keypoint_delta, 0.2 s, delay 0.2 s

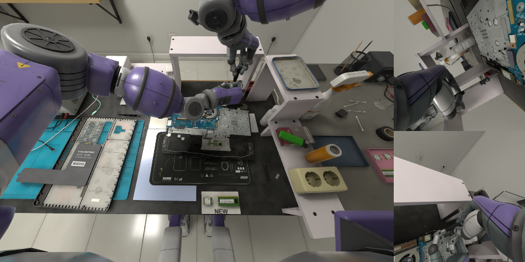R 132 297 375, 12 99 -11, 76 -2 65, 8, tips 15 39 123, 17 65 128, 4 60 126, -10 44 55. L 142 360 386, 33 12 94, -94 0 34, 0, tips 18 -37 106, 19 -55 108, 7 -44 63, -10 -43 56. Base. Head 0 63. Camera 502, 0 89 46, 100 0 0

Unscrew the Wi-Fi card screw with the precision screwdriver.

R501500500495500496504500504t501497499i499505500m500505499r500499500 L500502501500500500500500500t504474479i507527476m500500500r500500500 B500500500 E500499
